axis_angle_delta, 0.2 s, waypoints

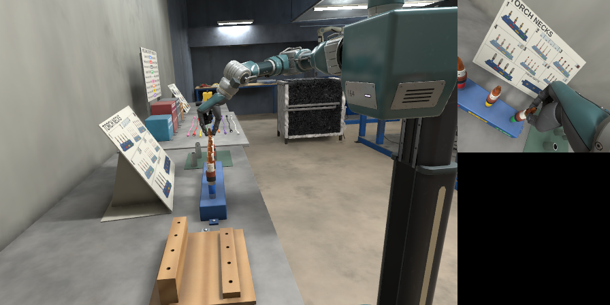R 471 -300 970, 2 0 -100, 100 0 2, 2, tips 15 35 124, 16 58 126, 7 45 64, -10 42 57, -22 41 52. Base. Camera 471 667 1180, -6 -96 -29, -100 8 -5

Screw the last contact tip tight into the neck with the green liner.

position: 0.0 0.0 -0.6; rotation: -0.24 -0.86 -0.45 0.1; gripper: 0.0; thumb: 0.0 0.7 -0.2; index: 0.1 -0.7 -0.2; middle: 0.0 0.0 0.0; ring: 0.0 -0.1 0.1; little: 0.0 0.0 0.0
base: 0.0 0.0 0.0
